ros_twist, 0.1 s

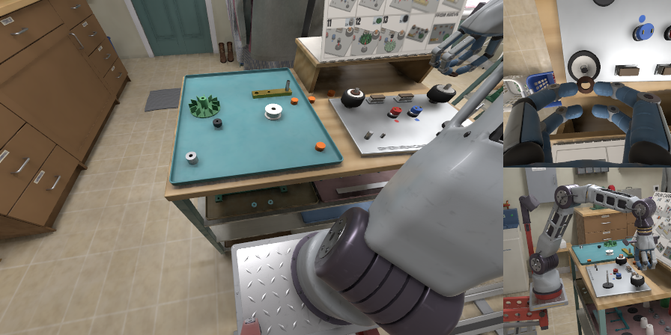R 727 -447 86, 0 1 -100, 7 100 1, 20, tips 18 -19 131, 18 17 131, -18 15 130, -18 -15 130. Base. Camera 318 179 317, 57 -9 -81, -16 -99 0

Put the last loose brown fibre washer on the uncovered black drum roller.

twist: {linear: {x: 0.000, y: 0.000, z: 0.000}, angular: {x: 0.00, y: 0.00, z: 0.00}}
gripper: {position: 0.016}
thumb: {thumb_x: 0.000, thumb_y: 0.000, thumb_z: 0.000}
index: {index_x: 0.000, index_y: 0.000, index_z: 0.000}
middle: {middle_x: 0.000, middle_y: 0.000, middle_z: 0.000}
ring: {ring_x: 0.000, ring_y: 0.000, ring_z: 0.000}
cmd_vel: {linear: {x: 0.000, y: 0.000}, angular: {z: 0.00}}
